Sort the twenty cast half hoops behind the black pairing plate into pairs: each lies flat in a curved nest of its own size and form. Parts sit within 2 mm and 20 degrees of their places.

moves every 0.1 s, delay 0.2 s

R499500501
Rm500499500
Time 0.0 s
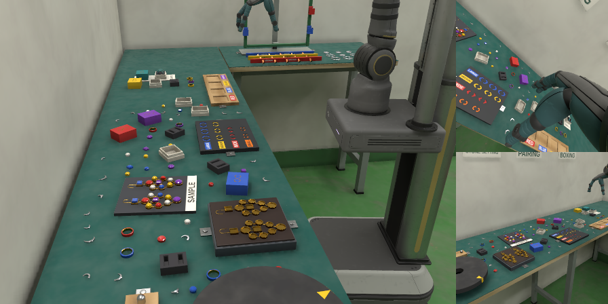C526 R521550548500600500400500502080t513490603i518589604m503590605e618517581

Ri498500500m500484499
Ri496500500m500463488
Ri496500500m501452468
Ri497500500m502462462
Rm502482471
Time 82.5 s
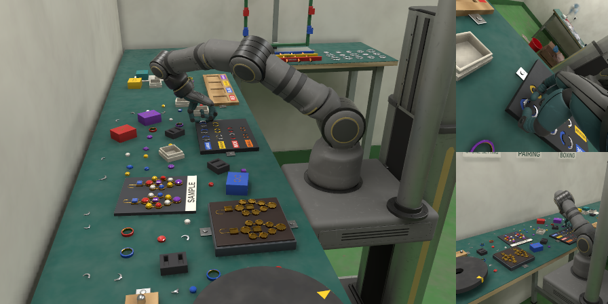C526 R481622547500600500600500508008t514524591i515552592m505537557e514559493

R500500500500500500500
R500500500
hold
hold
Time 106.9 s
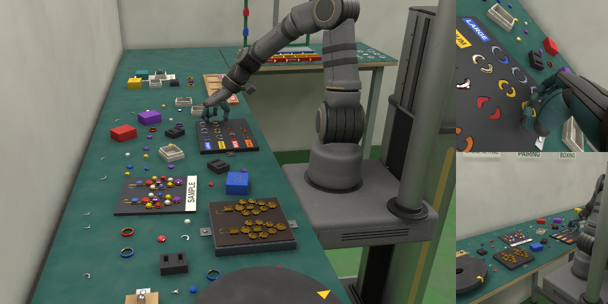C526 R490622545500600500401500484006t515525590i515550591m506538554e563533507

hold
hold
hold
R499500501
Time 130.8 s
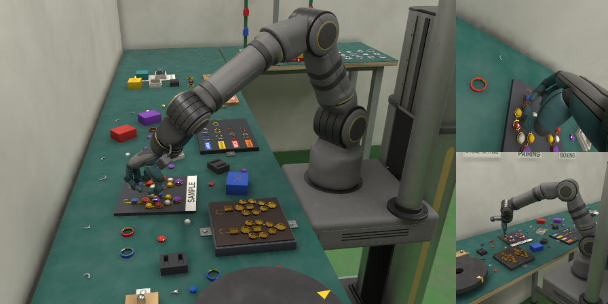C526 R455613437501600500408501540005t515526590i516550592m505537554e542538467

R474499583500488501500
R481499584500488500500
R489499584500488500500
R497500583500488500500
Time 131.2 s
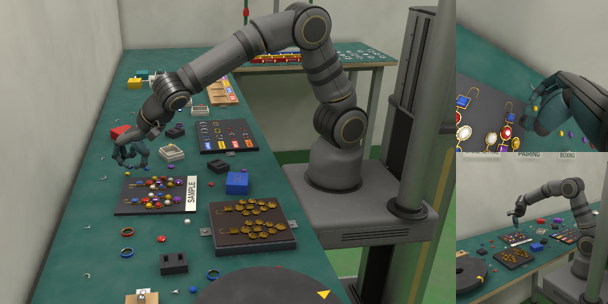C526 R444613463500600500404500528005t515526590i516550592m505537554e540537477

R504499582500488501500
R511499582500488501500
R519499580501488500500
R526500578501488500500
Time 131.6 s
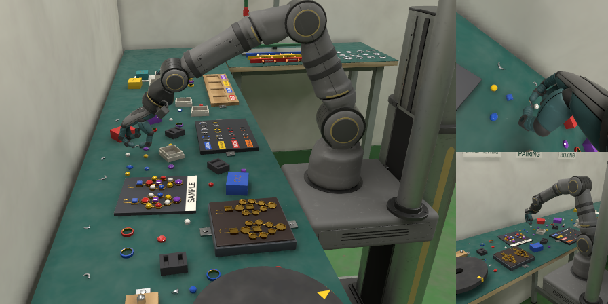C526 R443613490500600499401500515005t515526590i516550592m505537554e541536487

R533500575501488500500
R539500572500488500500t501504499i500496498
R545499568500488500500t501503500i500497499m500500501
R551500564500488500500t501502500m500500502
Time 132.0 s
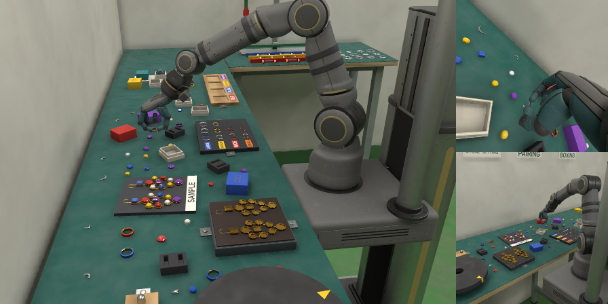C526 R451613515500600500400500501004t515526590i516549592m505537554e546535497

R556504559500488500500
R560508554500488500500m500500502
R561515546500488500500
R557519538500489500500
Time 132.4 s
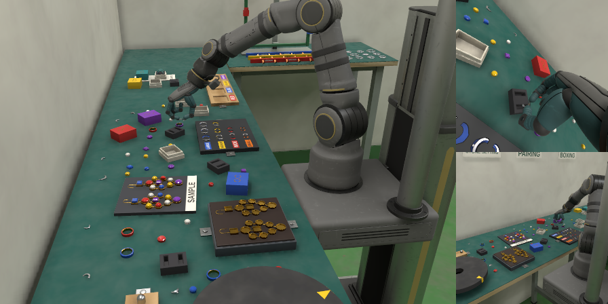C526 R468614536500600500401500488004t515526591i515549592m505537555e552534503

R547519527500492500500
R535516518500494499500
R521510510
hold
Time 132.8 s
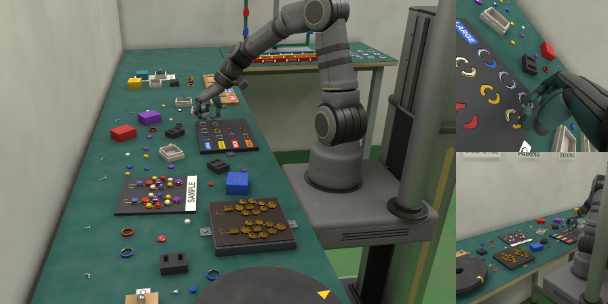C526 R485619548500600500403499477004t515526591i515549592m505537556e557534507

hold
hold
hold
hold
hold
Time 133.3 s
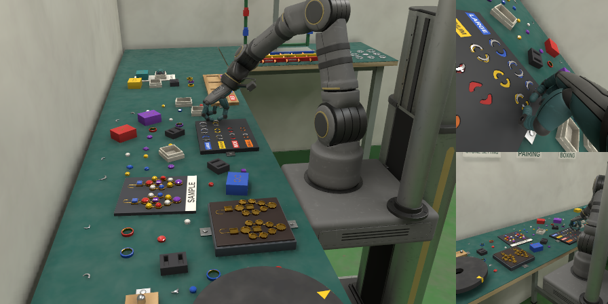C526 R489621549501600500403500475004t515526591i515549592m505537556e558534508

R499500499
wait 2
R499501500500496500500
R498501500501490501500
R498501501501484501500
R497501501500482501500e498507517
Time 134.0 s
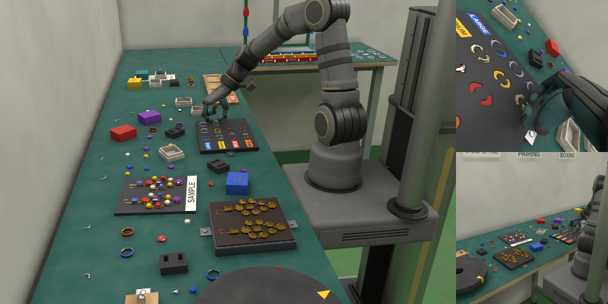C526 R489621549501600500404500473004t515526591i515549592m505537556e558534508

R497502501500482500500
R497502501500484500500
R498501500500488500500
R499501500500491500500
